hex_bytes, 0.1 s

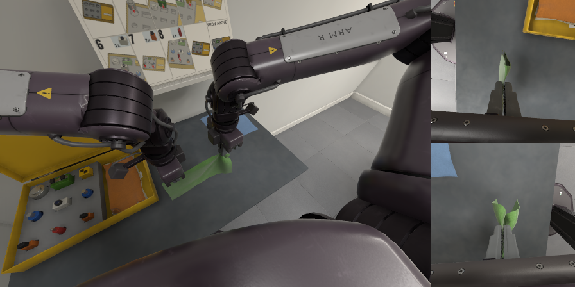R 23 394 274, 0 100 0, 54 0 -84, 2. L -121 394 181, 0 100 0, -55 0 84, 2. Base. Head -15 52. Camera 599, 0 79 61, 100 0 0

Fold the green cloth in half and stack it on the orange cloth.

7FD7F9802800800800FC6803807802800800800F4B80B808870800800
